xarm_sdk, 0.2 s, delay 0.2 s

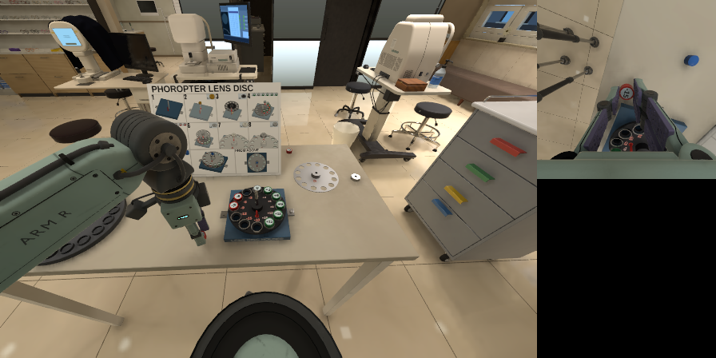R 456 153 59, 0 0 -100, 93 36 0, 22. Base. Camera 238 -2 435, 72 -2 -69, -3 -100 0
arm.set_servo_cartesian([455.9, 152.6, 59.3, 179.9, -0.2, 111.0])
arm.set_gripper_position(154)
base.move(0.0, 0.0, 0.0)

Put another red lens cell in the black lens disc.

arm.set_servo_cartesian([491.7, 86.6, 87.6, 180.3, 0.1, 106.8])
arm.set_gripper_position(87)
base.move(-0.1, 0.2, 0.0)
